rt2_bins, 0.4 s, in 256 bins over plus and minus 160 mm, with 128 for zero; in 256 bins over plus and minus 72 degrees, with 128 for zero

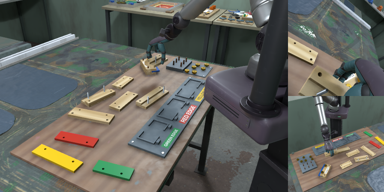R 649 85 117, 0 0 -100, 87 49 0, 52, tips 15 12 125, 24 78 125, 6 79 125, -10 40 58, -21 40 52. Base. Camera -435 609 602, 80 -34 -50, -39 -92 1

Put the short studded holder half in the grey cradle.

0 128 128 132 128 128 128 158 128 128 128 128 128 128 128 128 128 127 129 127 128 129 127 128 128 128
